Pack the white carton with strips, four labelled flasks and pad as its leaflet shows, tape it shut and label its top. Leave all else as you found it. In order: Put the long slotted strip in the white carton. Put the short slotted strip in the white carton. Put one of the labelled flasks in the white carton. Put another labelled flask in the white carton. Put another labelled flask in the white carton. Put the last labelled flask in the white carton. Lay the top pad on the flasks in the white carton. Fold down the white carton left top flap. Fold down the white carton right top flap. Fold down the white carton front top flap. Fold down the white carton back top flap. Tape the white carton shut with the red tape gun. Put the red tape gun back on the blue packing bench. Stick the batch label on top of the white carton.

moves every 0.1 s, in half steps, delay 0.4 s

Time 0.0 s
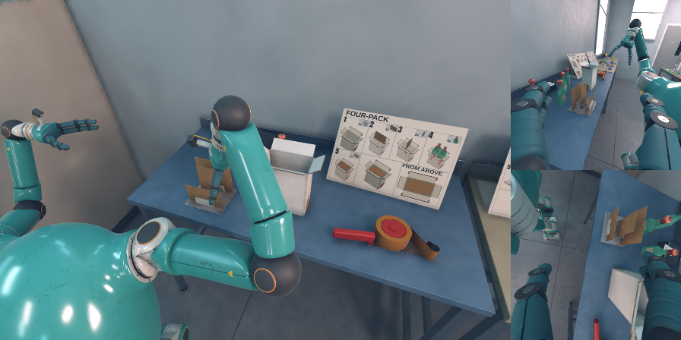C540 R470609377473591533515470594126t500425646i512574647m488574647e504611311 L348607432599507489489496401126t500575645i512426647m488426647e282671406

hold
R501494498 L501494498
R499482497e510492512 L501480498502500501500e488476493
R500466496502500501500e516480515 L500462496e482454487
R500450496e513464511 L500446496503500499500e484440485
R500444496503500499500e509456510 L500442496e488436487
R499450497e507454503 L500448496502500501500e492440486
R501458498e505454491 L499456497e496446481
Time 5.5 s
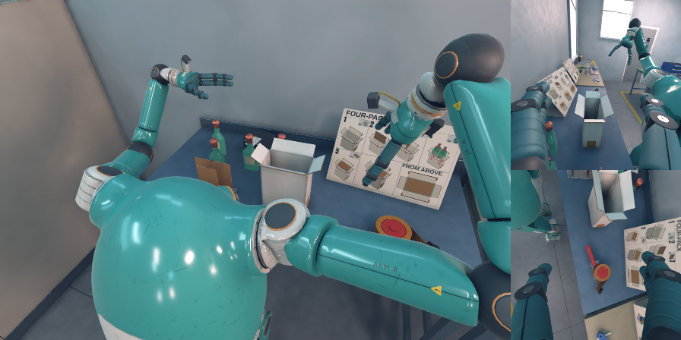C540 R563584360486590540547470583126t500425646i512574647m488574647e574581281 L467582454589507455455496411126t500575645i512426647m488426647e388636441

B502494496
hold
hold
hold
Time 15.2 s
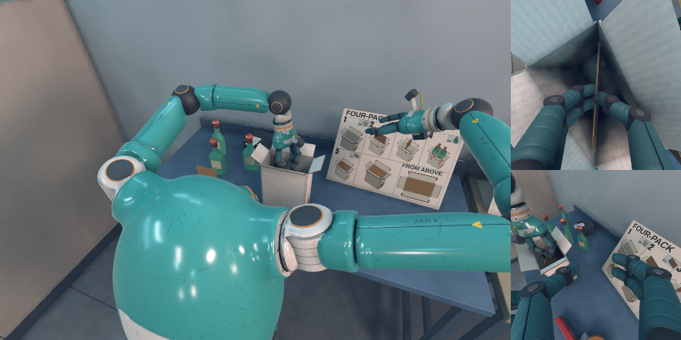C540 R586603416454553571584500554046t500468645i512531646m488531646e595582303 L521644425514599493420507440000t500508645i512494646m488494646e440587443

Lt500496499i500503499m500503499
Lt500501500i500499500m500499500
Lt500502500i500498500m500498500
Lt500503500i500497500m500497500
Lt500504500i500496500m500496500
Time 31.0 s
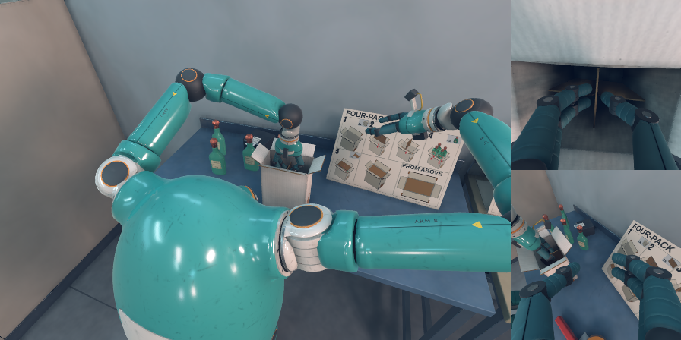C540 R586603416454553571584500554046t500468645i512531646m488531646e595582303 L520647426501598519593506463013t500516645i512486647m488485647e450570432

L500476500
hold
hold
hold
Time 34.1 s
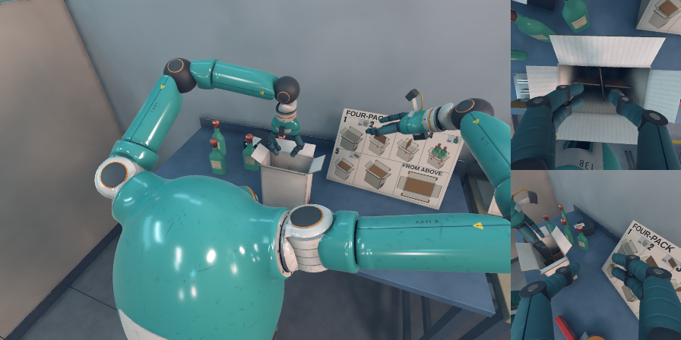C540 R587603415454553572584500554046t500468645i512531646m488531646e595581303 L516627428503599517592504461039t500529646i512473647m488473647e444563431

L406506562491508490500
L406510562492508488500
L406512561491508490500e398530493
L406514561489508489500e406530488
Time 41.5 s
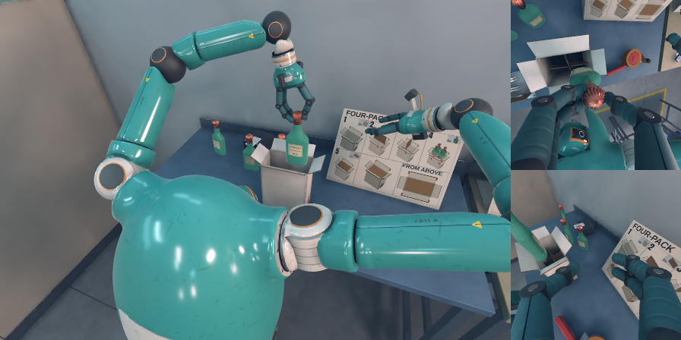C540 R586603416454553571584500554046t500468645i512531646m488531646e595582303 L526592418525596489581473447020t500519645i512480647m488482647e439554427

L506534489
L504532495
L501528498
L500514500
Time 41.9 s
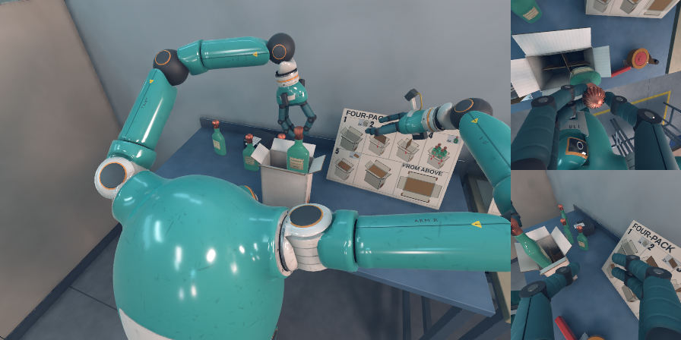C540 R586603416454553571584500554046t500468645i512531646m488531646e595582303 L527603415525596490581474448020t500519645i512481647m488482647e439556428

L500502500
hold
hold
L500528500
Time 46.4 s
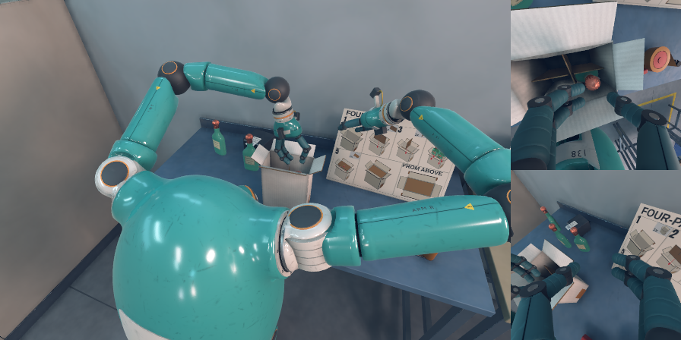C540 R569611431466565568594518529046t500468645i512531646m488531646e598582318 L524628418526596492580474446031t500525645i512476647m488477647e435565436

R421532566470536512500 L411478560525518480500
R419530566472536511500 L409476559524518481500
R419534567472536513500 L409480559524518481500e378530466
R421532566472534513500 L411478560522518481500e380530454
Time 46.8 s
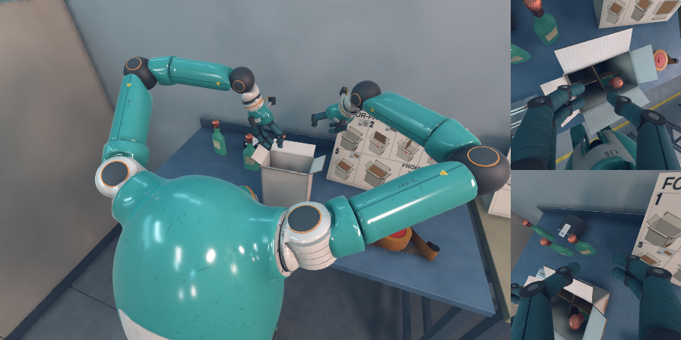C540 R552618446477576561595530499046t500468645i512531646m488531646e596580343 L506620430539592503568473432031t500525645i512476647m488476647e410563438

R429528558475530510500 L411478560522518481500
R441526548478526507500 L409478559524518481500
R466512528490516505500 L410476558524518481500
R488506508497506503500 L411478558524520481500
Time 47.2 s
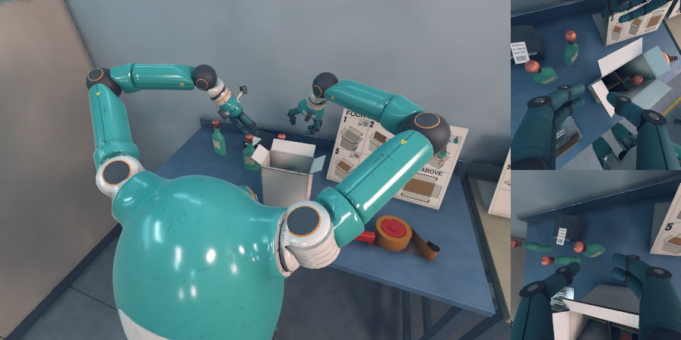C540 R535625461484586548588535467046t500468645i512531646m488531646e583578369 L487615444554583513554477419031t500525645i512476647m488476647e381568434

L413478559524520481500
L415478560524518481500
L419482555522518481500
L434484545519516484500
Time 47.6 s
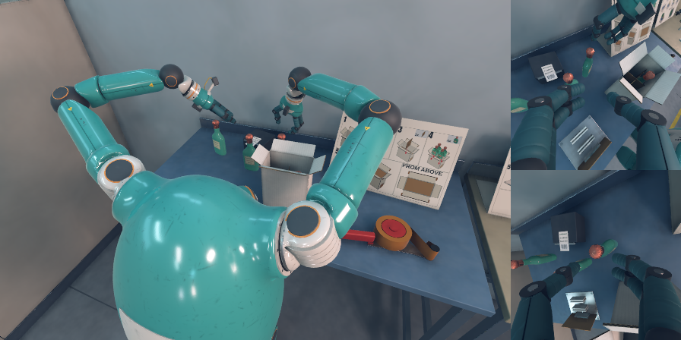C540 R523630471486592537577534446046t500468645i512531646m488531646e569579385 L468610457568571518540485410031t500525645i512476647m488476647e359576422

L462490526512508492500
L488496508
hold
hold
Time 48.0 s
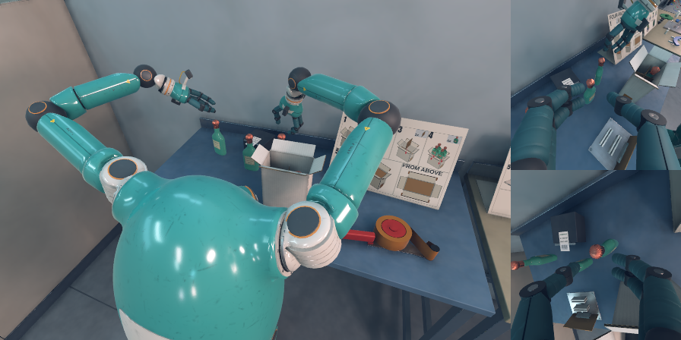C540 R523631471485592537577534446046t500468645i512531646m488531646e569579385 L450605470580557519526496404031t500524645i512476647m488476647e347581411

R500512506500488500500
R500524511500476500500
R501532513500470500500
R499534513500468500500
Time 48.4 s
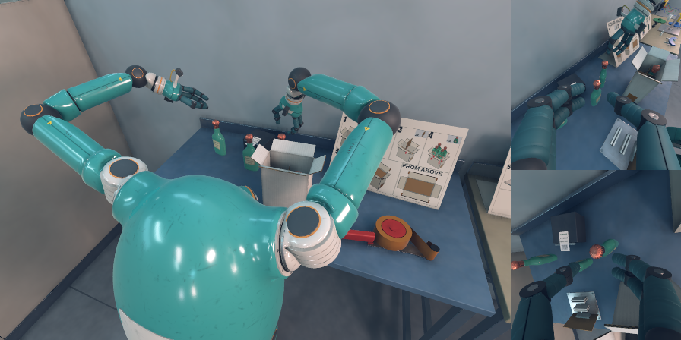C540 R523631471485592537577534446046t500468645i512531646m488531646e569579385 L445604474583553519523500403031t500524645i512476647m488476647e346581409

R497538514500470500500
R495544518500474500500
R491546518500484500500
R490542515
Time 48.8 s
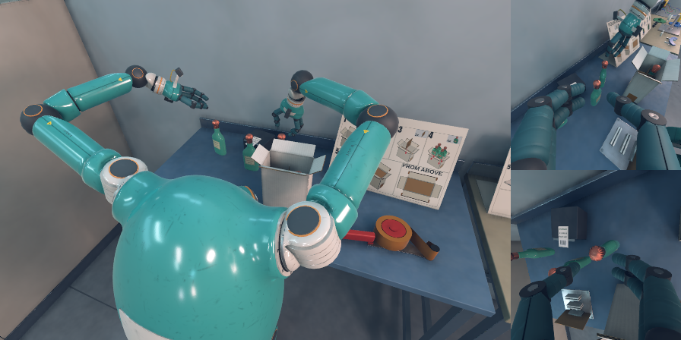C540 R523635473480592535584534458046t500468645i512531646m488531646e569583387 L445604474583553519523500403031t500524645i512476647m488476647e346581409

R493526508
hold
hold
hold
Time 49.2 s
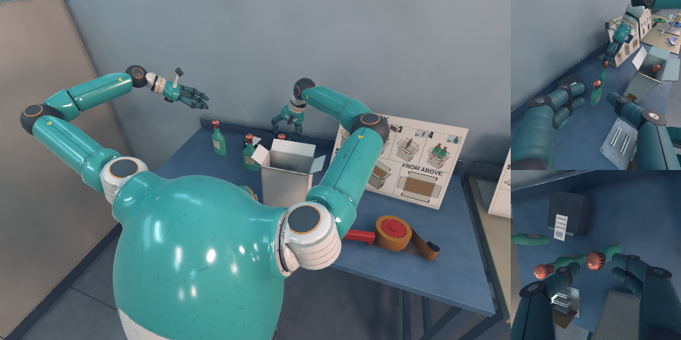C540 R522644476474592530590534474046t500468645i512531646m488531646e567591390 L445604474583553519523500403031t500524645i512476647m488476647e346581409

Rt500504500i500496500m500496500
Rt500505500i500495500m500495500
hold
Rt500505500i500495500m500495500
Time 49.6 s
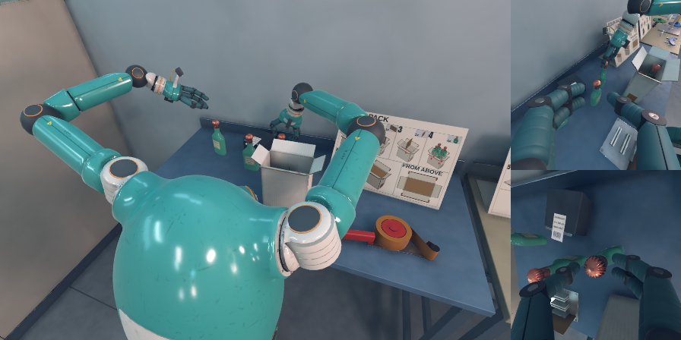C540 R521647477474592531590534474046t500468645i512531646m488531646e566593391 L445603474583553519523500403031t500524645i512476647m488476647e346581409

Rt500505500i500495500m500495500
Rt500505500i500495500m500495500
Rt500499500i500495500m500495500
Rt500499500i500495500m500495500
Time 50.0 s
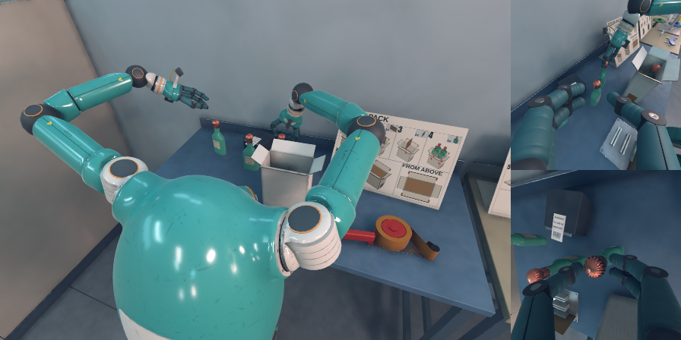C540 R521647477474592531590534474037t500473645i512527646m488527646e566593391 L445604474583553519523500403031t500524645i512476647m488476647e346581409

Ri500495500m500495500
Ri500495500m500495500
Ri500499500m500495500
Ri500501500m500495500
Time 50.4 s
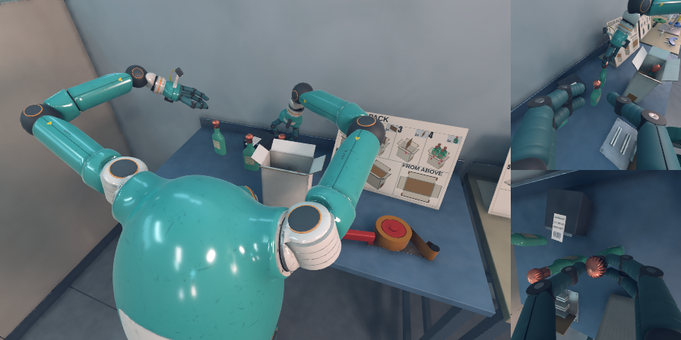C540 R521647477474592531590534474029t500475645i512521646m488521646e566593391 L445604474583553519523500403031t500524645i512476647m488476647e346581409

Rt500505499i500496499m500498499
Rt500514496i500490497m500492497
Rt500517494i500487495m500490495
Rt500515495i500489496m500489496
R500494500t500515495i500487496m500487496
R499466497t500516495
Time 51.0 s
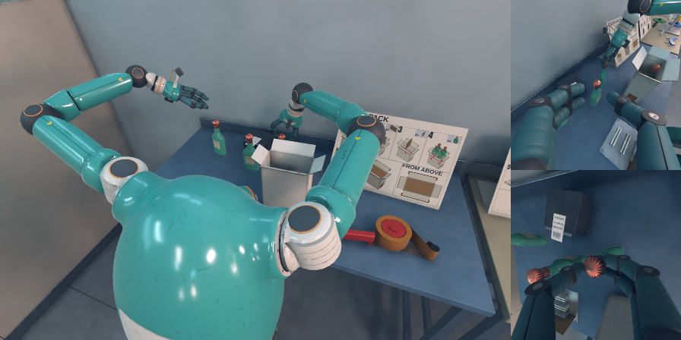C540 R521647477474592531590534474025t500475646i512518647m488516647e566593391 L446604474583553519523500403031t500524645i512476647m488476647e346581409

R500432496500504500500t500517494i500486495m500486495
R498406489501508498500t500519493i500484494m500484493e494442487
R496396481499510497500t500520492i500482493m500483492
R497392480496512499500
R497394480496512499500i500483493
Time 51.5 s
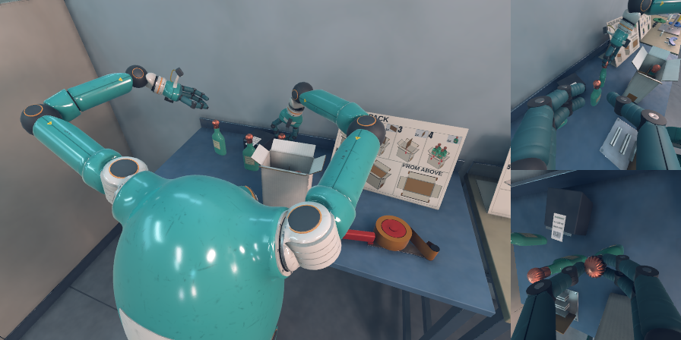C540 R521645477474592530590534474023t500477645i512517647m488516647e566592391 L446604474583553519523500403031t500524645i512476647m488476647e346581409

R497394480498512499500m500483493
R498394478499512497500
R497394473497512497500
R495396468496512499500
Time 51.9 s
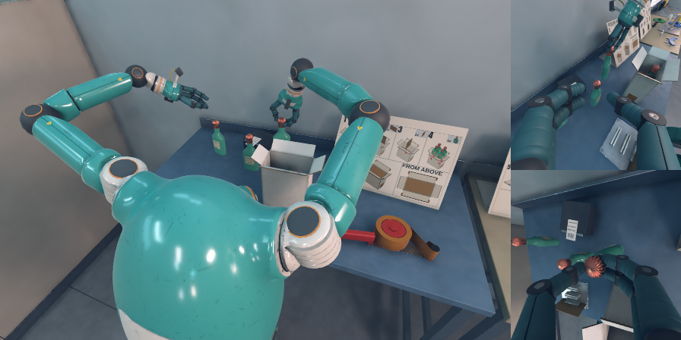C540 R521624474477592531588533467022t500477645i512517647m488516647e564579389 L445603474583553519523500403031t500524645i512476647m488476647e346581409

R494402459496512499500 L500500500
R494410448498512499500
R491430428499512497500
R489452410497512497500e526460448
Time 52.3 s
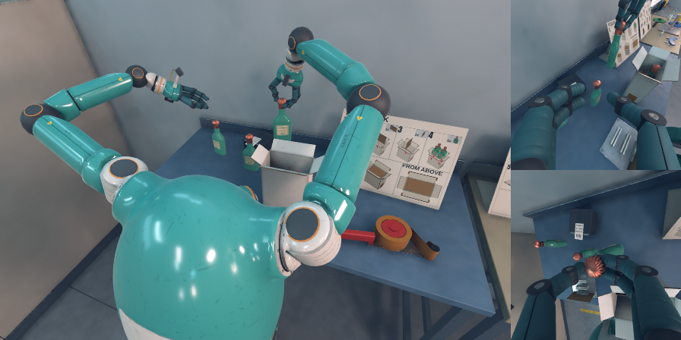C540 R520601469481593532586531459022t500477645i512517647m488516647e560568386 L446604474583553519523500403031t500524645i512476647m488476647e346581409

R488482401496512499500e538470444
R488504401496512499500e545482442
R490524413498510499500e544494452
R491530433498508499500e533498463
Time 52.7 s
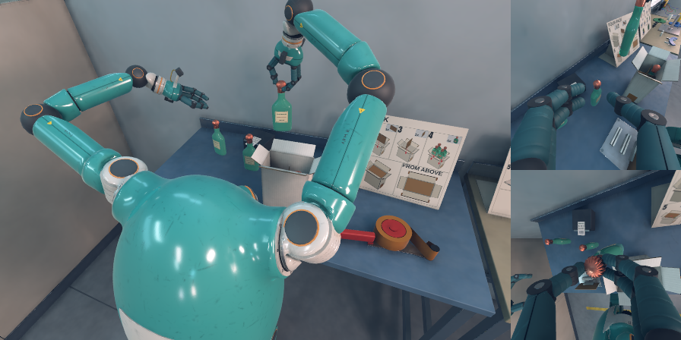C540 R518582457485594532582530451022t500477645i512517647m488516647e559558379 L446604474583553519523500403031t500524645i512476647m488476647e346581409

R495524462e519500479
hold
R500498500
hold
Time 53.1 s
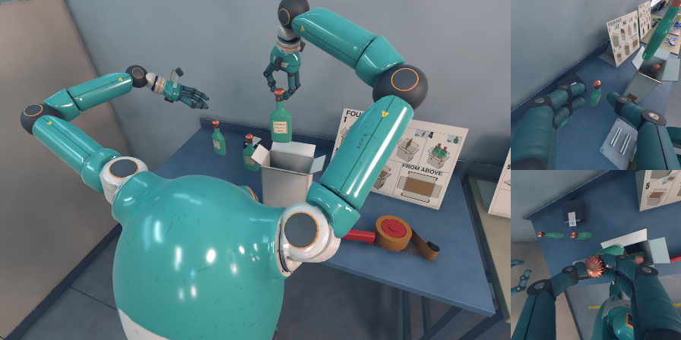C540 R515582437489594532578528443022t500477645i512517647m488516647e567553367 L446604474583553519523500403031t500524645i512476647m488476647e346581409

R501502498
R504520489506504507500
R509542482513508511500
R508556486509506510500
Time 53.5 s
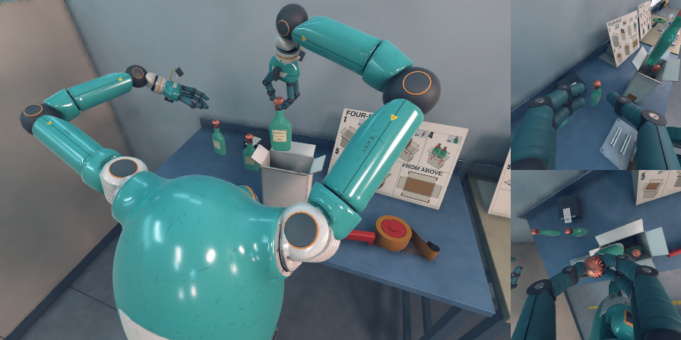C540 R515586432490595531576527442022t500477645i512517647m488516647e570553364 L446604474583553519523500403031t500524645i512476647m488476647e346581409

R501560496
R492554510
R487544517
R489538513
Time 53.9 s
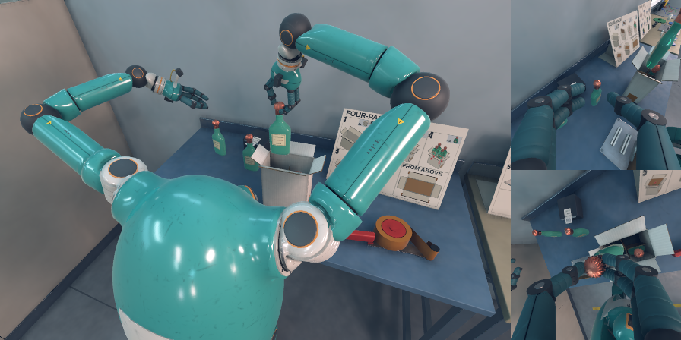C540 R515590431487593535574533441022t500477645i512517647m488516647e575556361 L445604474583553519523500403031t500524645i512476647m488476647e346581409

R495534509e499506508
R499530504e501504503
R498528499
R500516500
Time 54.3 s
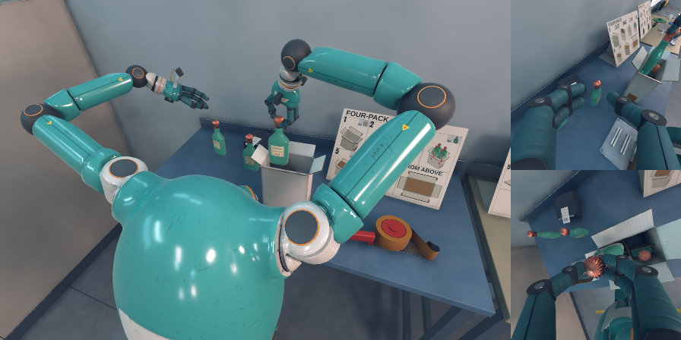C540 R514602432486592537572535440022t500477645i512517647m488516647e577560362 L446604474583553519523500403031t500524645i512476647m488476647e346581409

R500504500
R500498500502500501500
hold
hold
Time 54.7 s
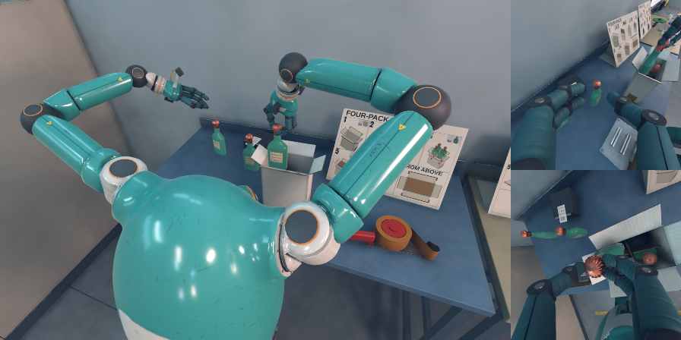C540 R513609433486592537572535440022t500477645i512517647m488516647e578562364 L446603474583553519523500403031t500524645i512476647m488476647e346581409

R501526498
R501556498
R501574498
R501576498
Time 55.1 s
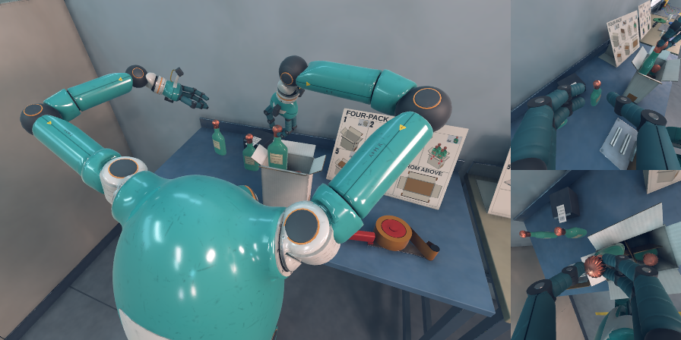C540 R514610433486592537572535441022t500477645i512517647m488516647e578562364 L446604474583553519523500403031t500524645i512476647m488476647e346581409

R501578496e508528512
R501578496e506524511
R500574496
R500566496
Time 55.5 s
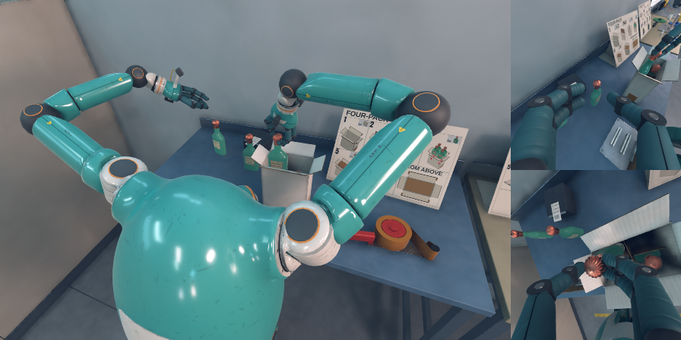C540 R514621433486592537572535440022t500477645i512517647m488516647e580566365 L446604474583553519523500403031t500524645i512476647m488476647e346581409

R501550498
R501532498
R500514500
hold
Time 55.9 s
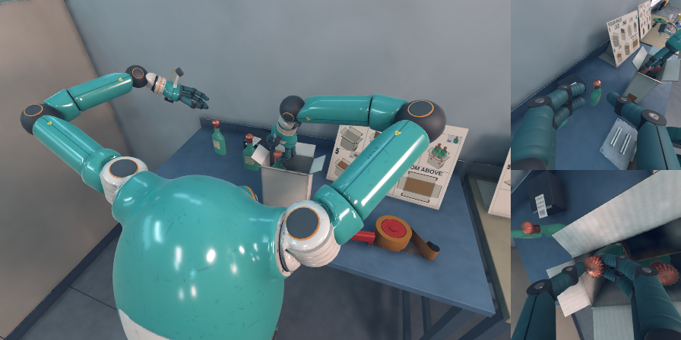C540 R514638432486592537572535440022t500477645i512517647m488516647e581572368 L446604474583553519523500403031t500524645i512476647m488476647e346581409

hold
hold
R500498500
hold
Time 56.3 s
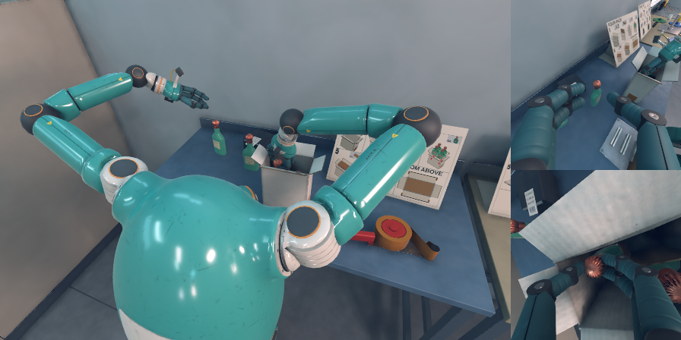C540 R514645432486592538572535441022t500477645i512516647m488516647e582576370 L446603474583553519523500403031t500524645i512476647m488476647e346581409

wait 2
R500500500t500517494i500486495m500485494
Rt500507498i500494498m500494498
Rt500499500i500501500m500501500
Rt500498500i500502500m500502500
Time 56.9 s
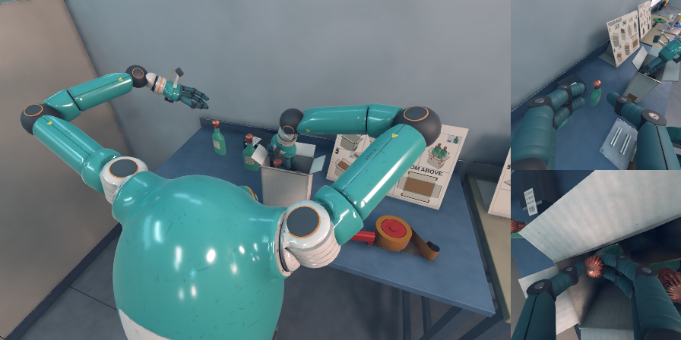C540 R514645432486592537572535440022t500477645i512517646m488516647e582576370 L446604474583553519523500403031t500524645i512476647m488476647e346581409

Rt500497500i500503500m500503500
Rt500497500i500503500m500504500
Rm500503500
Rt500501500
Rt500503500
R503484493
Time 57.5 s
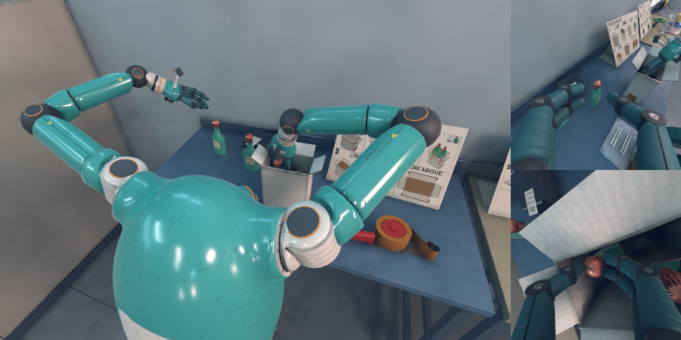C540 R514645432486592537572535441027t500474645i512519647m488518647e582576370 L446604474583553519523500403031t500524645i512476647m488476647e346581409

R506464485
R506436485
R506418489i500503500m500504500
R529418492508490497500t500499500
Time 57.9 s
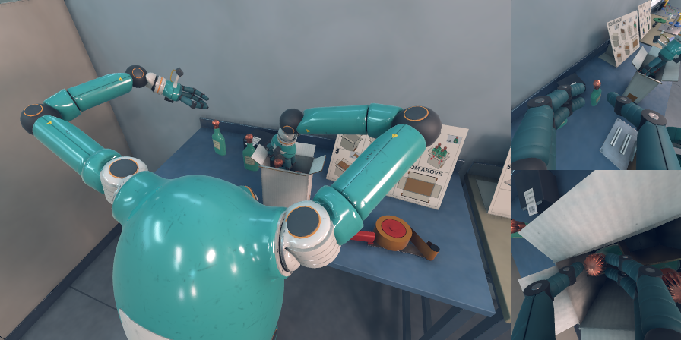C540 R514645432486592537572535440030t500474645i512521647m488521647e582576370 L446604474583553519523500403031t500524645i512476647m488476647e346581409

R557436490519476490500m500503500e539490425
R585452485528466487500e552504398
R597464481531460486500
R603468482534458485500
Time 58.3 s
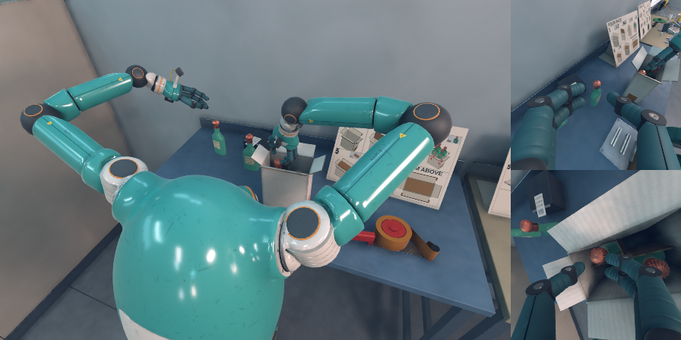C540 R515633429486592538572535441029t500476645i512522647m488521647e583571365 L446604474583553519523500403031t500524645i512476647m488476647e346581409

R603468483534456483500
R603470483534456483500
R600472485534458485500
R598472484534460485500
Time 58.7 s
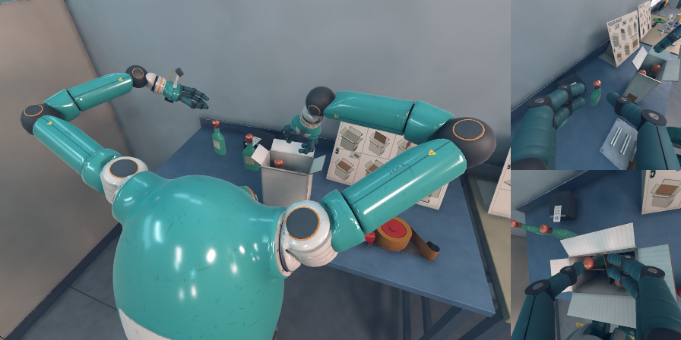C540 R531621426484585550586537465032t500475645i512524647m488524647e592572344 L446604474583553519523500403031t500524645i512476647m488476647e346581409

R596472485532462484500
R590474487530462484500
R590474487530462484500
R589476487529464485500
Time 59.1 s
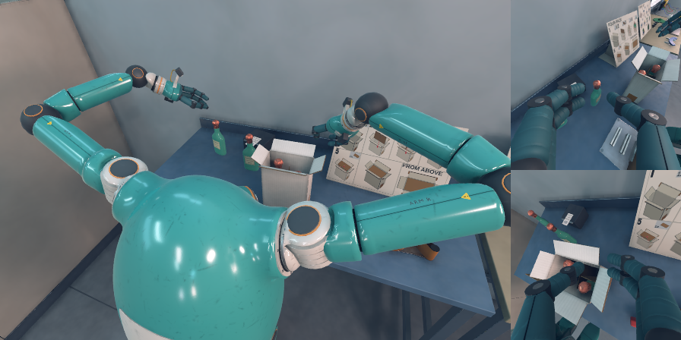C540 R553615422475573564595530503033t500475645i512524647m488524647e597579318 L446604474583553519523500403031t500524645i512476647m488476647e346581409

R582478488528466487500
R567480491523470490500
R538488495514482492500
hold
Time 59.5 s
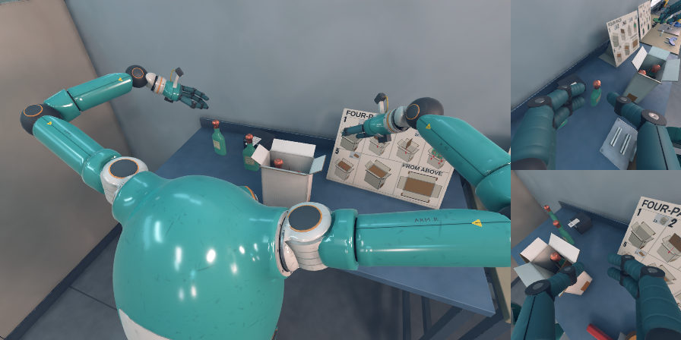C540 R572608418464561570593514534033t500475645i512524647m488524647e595581304 L445604474583553519523500403031t500524645i512476647m488476647e346581409

hold
hold
R500500500
hold
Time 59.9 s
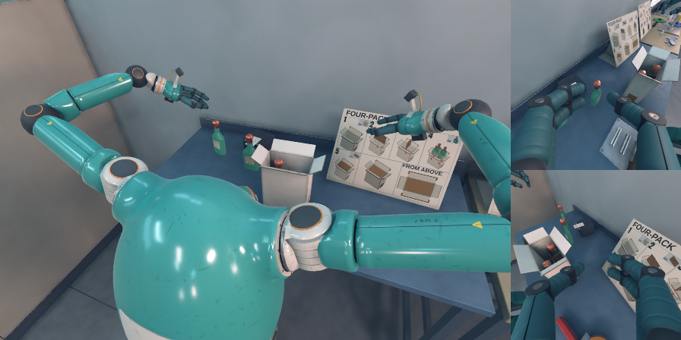C540 R586604416454553571584501554033t500475645i512524647m488524647e595582303 L446604474583553519523500403031t500524645i512476647m488476647e346581409

B500503500
B500509500
B500517500
B500525500
B501529500
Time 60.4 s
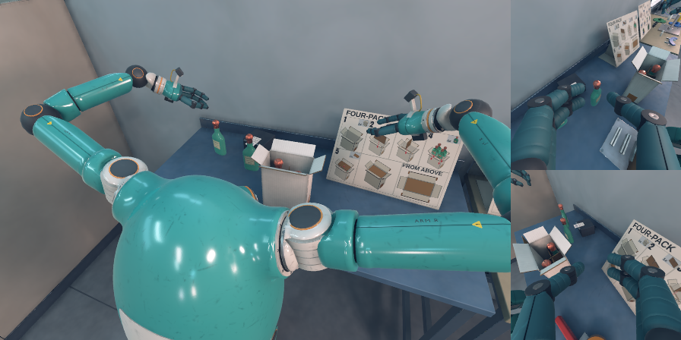C540 R586604416454553571584500554033t500475645i512524647m488524647e595582303 L446604474583553519523500403031t500524645i512476647m488476647e346581409

B501529501
B500525501
B500519500
B500510500
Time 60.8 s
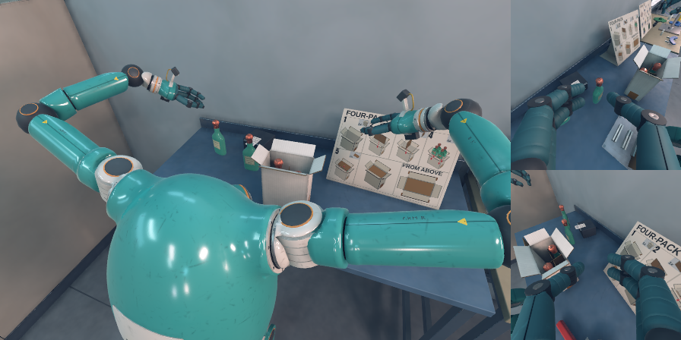C540 R581604418454553571584500554033t500475645i512524647m488524647e589582305 L440603476582553519523500403031t500524645i512476647m488476647e340581411

hold
hold
hold
hold
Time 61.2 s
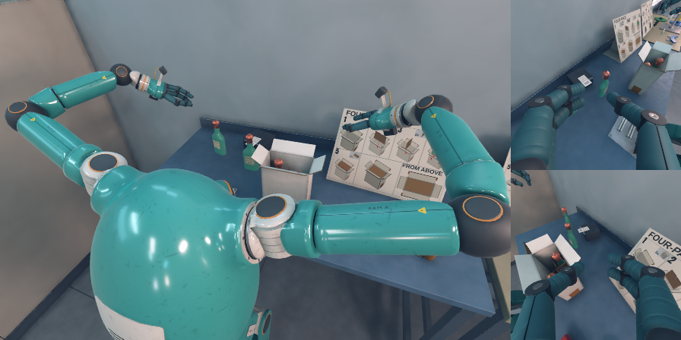C540 R569604423454553571584500554033t500475645i512524647m488524647e579582310 L429604481583553519523500403031t500524645i512476647m488476647e330581416

hold
hold
hold
hold
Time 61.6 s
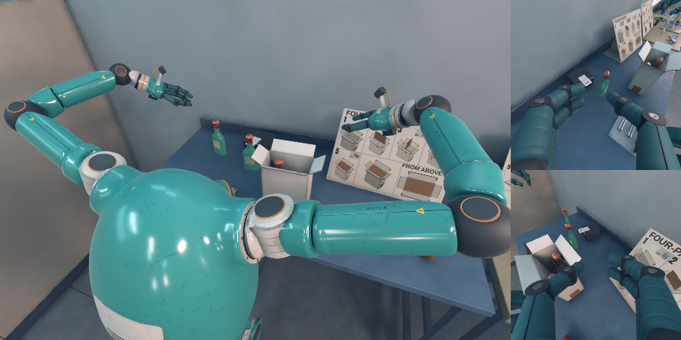C540 R570604423454553571584500554033t500475645i512524647m488524647e579582310 L429604480583553519523500403031t500524645i512476647m488476647e329581416

L505512515490490505500t500508501i500493500m500493500
L513528533476478512500
L522542553463466518500
L526552566455458523500
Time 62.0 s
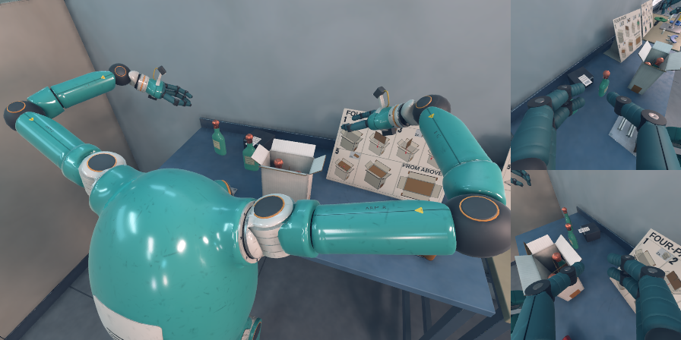C540 R569604423454553571584500554033t500475645i512524647m488524647e579582310 L429604481583553519523500403031t500524645i512476647m488476647e329581416

L529560575450450526500
L532564579447448527500
L531562576449450528500e607494584
L531560572451452526500e615496574
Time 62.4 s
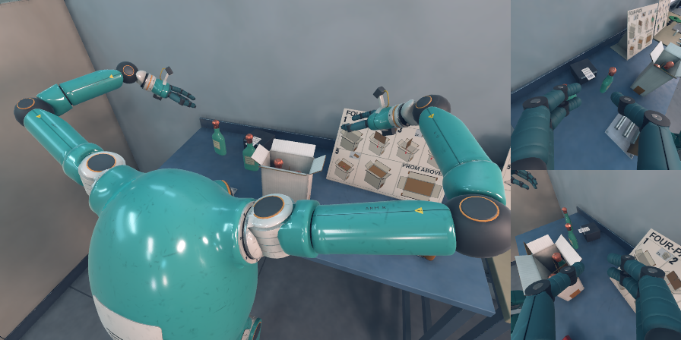C540 R569604423454553571584500554033t500475645i512524647m488524647e579582310 L431609487575562521537487408044t500531646i512470647m488470647e334582423

L525546559460460521500
L517534541471472515500
L507520520486486508500
L502506507497494503500
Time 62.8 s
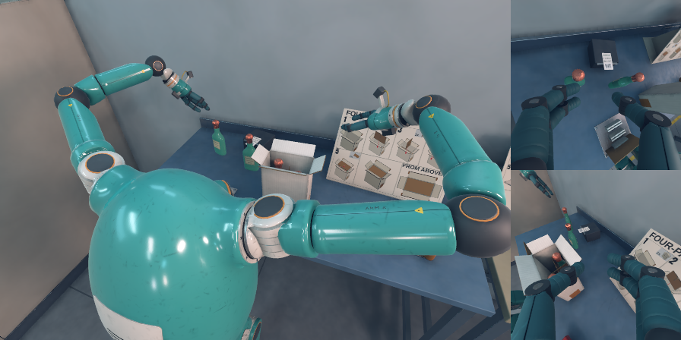C540 R569604423454553571584500554033t500475645i512524647m488524647e579582310 L437623503553583516570468436045t500532646i512469647m488470647e354582441

hold
L500500500500500500500
hold
hold
